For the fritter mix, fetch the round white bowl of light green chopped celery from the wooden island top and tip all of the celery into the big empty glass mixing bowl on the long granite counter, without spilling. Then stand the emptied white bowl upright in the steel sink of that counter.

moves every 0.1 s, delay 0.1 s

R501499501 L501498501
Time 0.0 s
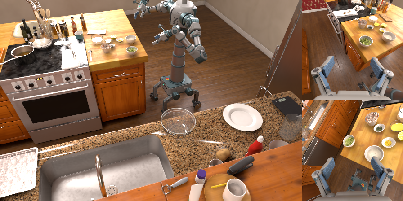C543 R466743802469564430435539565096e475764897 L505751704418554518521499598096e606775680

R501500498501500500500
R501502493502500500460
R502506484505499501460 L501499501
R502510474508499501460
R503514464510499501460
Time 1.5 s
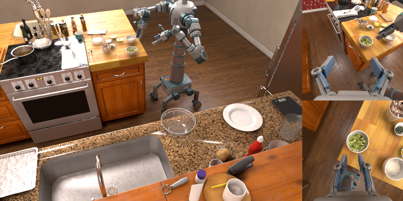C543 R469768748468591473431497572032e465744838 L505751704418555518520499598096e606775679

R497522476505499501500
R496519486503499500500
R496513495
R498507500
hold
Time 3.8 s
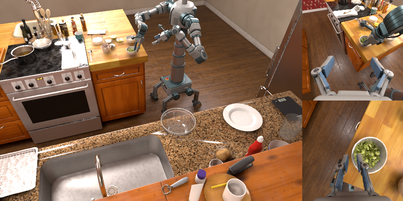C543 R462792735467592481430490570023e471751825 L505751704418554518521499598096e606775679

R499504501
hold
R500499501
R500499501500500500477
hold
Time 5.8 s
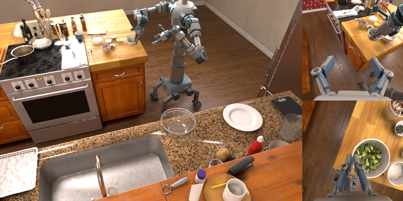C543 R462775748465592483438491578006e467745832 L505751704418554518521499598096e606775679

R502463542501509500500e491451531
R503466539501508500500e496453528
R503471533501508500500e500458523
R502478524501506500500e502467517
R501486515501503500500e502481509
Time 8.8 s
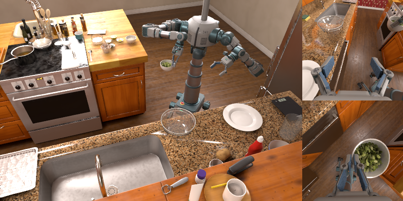C543 R545756616476592470409490540006e492717686 L618751590424554464457499590096e709775634

B507518519
B504510511
B503502505
B506495508
B513488517
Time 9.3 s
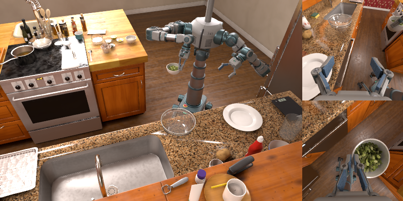C543 R554755608478592469407490535006e499717672 L629751586426554460452499588096e720774632

B520483527
B526478536
B533473545
B539469552
B543466558
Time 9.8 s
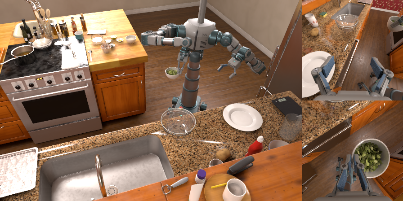C543 R551755594483592466403490522006e491717653 L628751582432554450441499580096e715774639

B547462563
B550460567
B553459570
B554458572
B555457573
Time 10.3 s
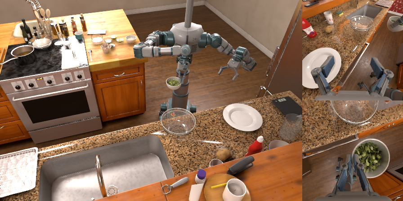C543 R553755565492592463401490497006e481717609 L630751573447554435422499563096e700775650

B554458572
B552459570
B549461567
B546464561
B542467556
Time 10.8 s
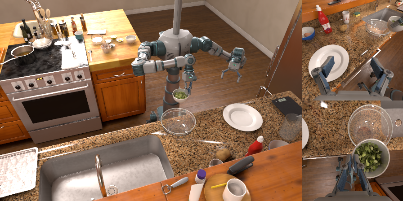C543 R562756537502593462405490471006e482717559 L635751564466555423409499540096e682775658

B536470549
B531474542
B525480534
B518485525
B510491515
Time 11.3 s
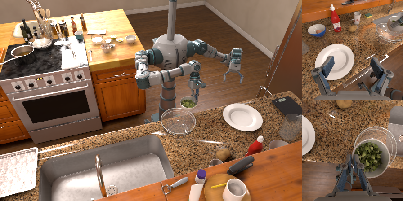C543 R571756520508593463411490456006e490717527 L638751559479555419403499525096e669775660

B504496506
hold
hold
hold
hold
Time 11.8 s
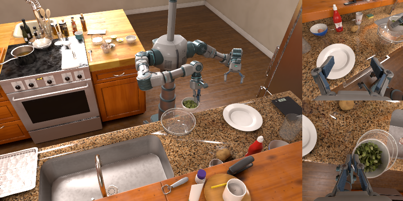C543 R573755520509592463411490455006e491717523 L640751560480554419403499523096e667775660

hold
hold
hold
hold
hold
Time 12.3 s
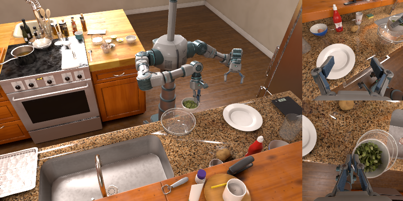C543 R573755519509592463411490455006e491717523 L639751560480554419403499523096e667775660

R496498500501500499500
R493498498503500497500
R488497495507501494500
R483497493510501492500
R479497491512501490500
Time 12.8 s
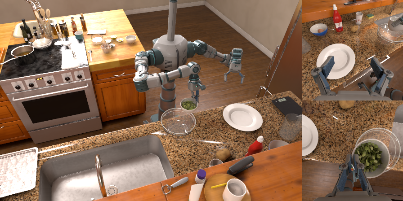C543 R570755518515594470411500455006e486719522 L640751560480554419403499523096e667775660

R478497490513501488500
R478497489513501488500
R479497490513501488500
R482497492514500488500
R486496494514500488500
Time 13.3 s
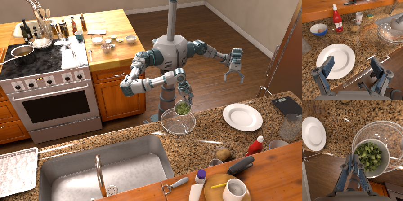C543 R559755512536593494414531460006e465728523 L639751560480554419403499523096e667775660

R491496497514500488500
R496496499513500488500
R498496500513500488500
R498495500514500487500
R497496500514500487500
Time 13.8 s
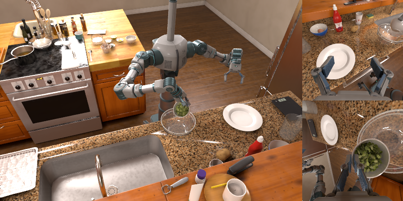C543 R556754510557581517424559472006e455737526 L640751560480554419403499523096e667775660

R496497499514500488500
R496498498514500488500
R495498497514500487500
R494498496513500487500
R493499495513500488500
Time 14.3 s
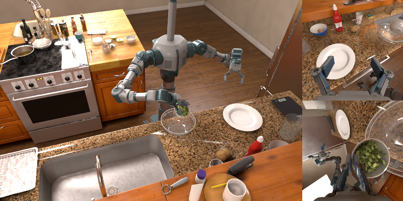C543 R555753509574558535441581492006e450747529 L640751560480554419403499523096e667775660

R493499494513500488500
R493499494513500488500
R492499493513500489500
R491499492512500489500
R491498492512500489500
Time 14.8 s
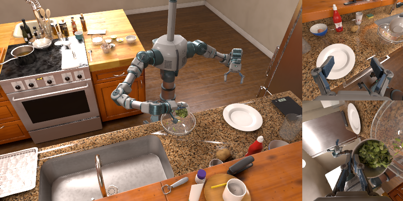C543 R551754504584530545461591513006e448756532 L639751560480554419403499523096e667775660

R491498493512499489500
R490499492512499489500
R490499491512500489500
R490499492512500489500
R491498492512500489500
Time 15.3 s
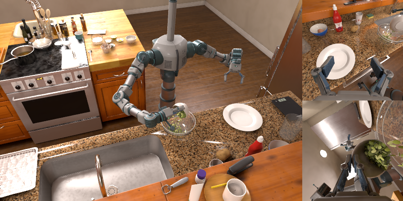C543 R546754499587501549480592533006e449765534 L639751560480555419403499523096e667775660

R491498491512500489500
R490498491511500489500
R491498493510500490500
R492498494509500491500
R494498496507500494500
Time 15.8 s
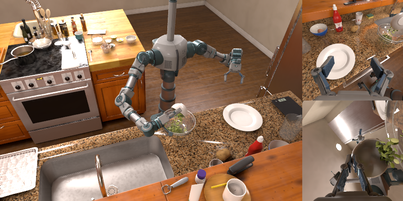C543 R541754494585475546497585552006e452772536 L639751560480555419403499523096e667775660

R496499498505500496500
R498498499
hold
hold
hold
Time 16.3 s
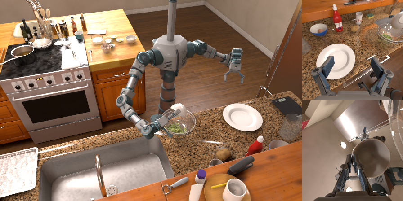C543 R540754493583468545502582557006e453775537 L639751560480555419403499523096e667775660

hold
R499498502501500499500
R499498501500500500500
R498498499498500502500
R495497497496501505500
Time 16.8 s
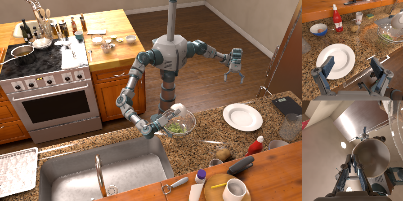C543 R540754493583468545501583556006e453775537 L639751560480555419403499523096e667775660

R490496494492502509500
R486495491487503513500
R484494488484504517500
R482494486483504519500
R481493485482504519500
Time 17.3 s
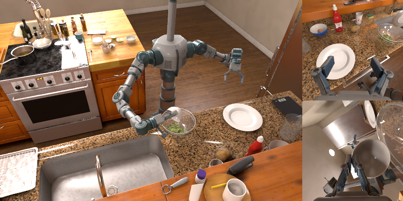C543 R534753487590499544483591538006e449765534 L639751560480554419403499523096e667775660

R481493485482504519500
R480494485482505520500
R480495484482505520500
R478499483482504520500
R476505482483504520500
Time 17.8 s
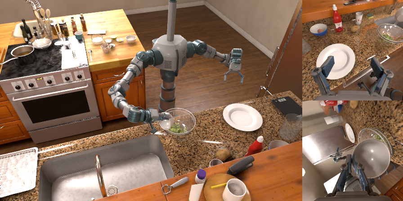C543 R523751478584545530450586509006e444748532 L639751560480554419403499523096e667775660

R472514479484505520500
R469523477485505521500
R467530475485505521500
R466533474485505522500
R465535474485505522500
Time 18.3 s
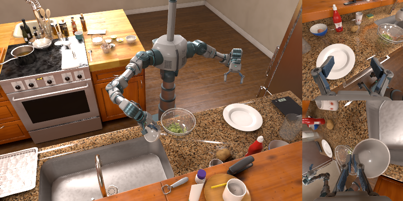C543 R506763465560580505420560492006e441741532 L639751560480555419403499523096e667775660

R466535474485505522500
R468536475486505522500
R471537477487504520500
R479541481488503518500
R488546486490503515500
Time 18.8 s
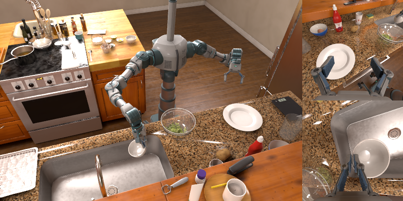C543 R489783451524595479403521488006e440742533 L639751560480555419403499523096e667775660

R498550490492502512500e508514498
R503553493494500511500e513516496
R505554494495500510500e517519495
R506554495495500509500
R506554497496500507500
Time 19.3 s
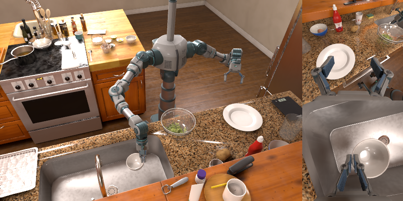C543 R487812445502594467401498489006e444749532 L639751560480555419403499523096e667775660

R505554499497500505500
R503554500498500503500
R503553502
R502548503
R502542503499500500500
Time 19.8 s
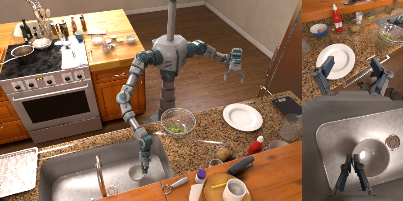C543 R489841444495593463401491488006e455762531 L639751560480555419403499523096e667775660

R502531503
R502522503
R501514503
R501509503
R500504502
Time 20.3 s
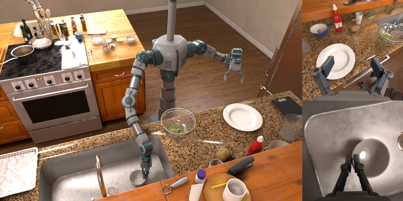C543 R489855444495593463401490488006e463770531 L639751560480555419403499523096e667775660

R500502502
hold
hold
hold
R499498501
hold
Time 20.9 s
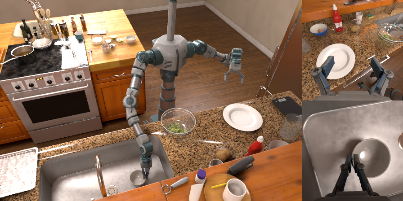C543 R489856444495593462401490488006e464770531 L639751560480554419403499523096e667775660

R499498501500500500500
hold
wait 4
R499498501500500500524
R499500502
R500501502
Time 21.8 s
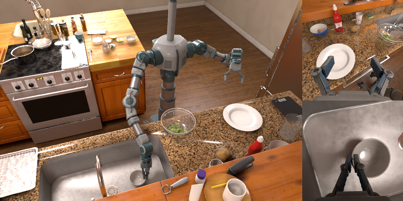C543 R489856444495593463401490488008e464770531 L639751560480554419403499523096e667775660

hold
hold
hold
R499496502
R499493503
R500488505
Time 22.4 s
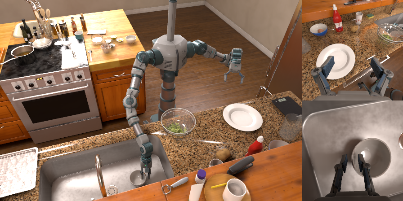C543 R489856444495593463401490488030e464771531 L639751560480555419403499523096e667775660

R501481508
R500472511500500500540
R499463513500500500540
R498457513500500500540
R497453512500500499540
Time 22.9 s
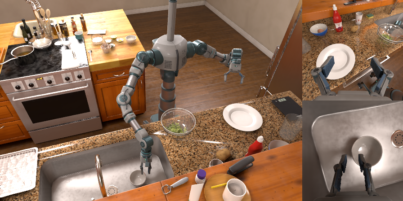C543 R489844448495592462401490488039e452764533 L639751560480554419403499523096e667775660

R496450511501500499539
R495448511501500500500
R496448511
R496449510
R496449510
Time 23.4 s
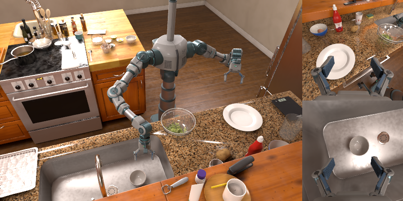C543 R487818454495592462401490488096e439753535 L639751560480554419403499523096e667775660

R496454509
R496462508
R498473506
R499483503
R500491502
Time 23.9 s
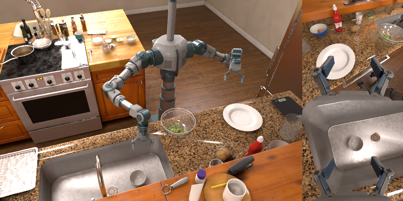C543 R486797458495592462401490488096e434746538 L639751560480554419403499523096e667775660

hold
hold
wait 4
R501499501
hold
hold
